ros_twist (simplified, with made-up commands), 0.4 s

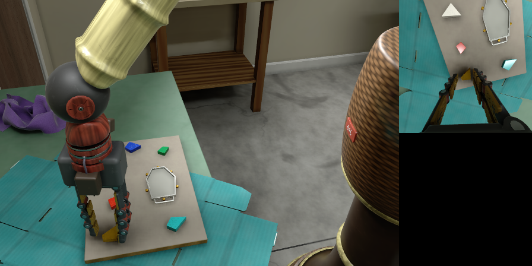R 694 252 48, 1 0 -100, -100 -2 0, 40. Camera 516 671 584, 3 -79 -61, -100 -4 0

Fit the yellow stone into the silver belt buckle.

twist: {linear: {x: -0.002, y: 0.001, z: -0.012}, angular: {x: 0.02, y: 0.01, z: 0.00}}
gripper: {position: 0.040}
